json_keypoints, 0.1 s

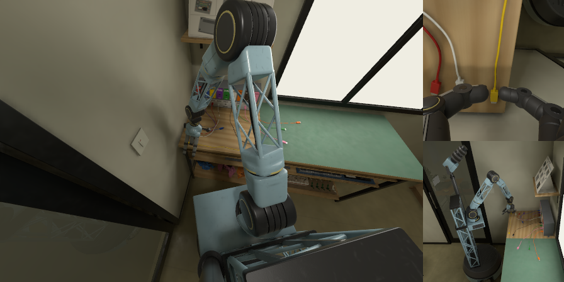R 601 192 822, 3 13 -99, -93 37 2, 13, tips 0 -19 158, 30 124 157, 0 17 160, -30 125 157. Base. Camera 11 188 1626, 56 -12 -82, -21 -98 0
{"arm": {"points": [597.1, 176.9, 941.0, 616.5, 186.2, 821.8, 585.5, 198.5, 822.4], "thumb": [0.0, -19.4, 158.1], "index": [30.3, 124.3, 157.1], "middle": [0.0, 17.3, 160.4], "ring": [-30.3, 124.6, 157.1]}, "base": [0.0, 0.0, 0.000]}

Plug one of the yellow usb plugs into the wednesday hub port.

{"arm": {"points": [595.2, 182.6, 919.8, 613.8, 192.3, 800.5, 582.4, 204.1, 801.3], "thumb": [0.0, -19.2, 158.2], "index": [30.3, 124.3, 157.2], "middle": [0.0, 17.2, 160.5], "ring": [-30.3, 124.6, 157.2]}, "base": [0.2, 0.0, 0.000]}
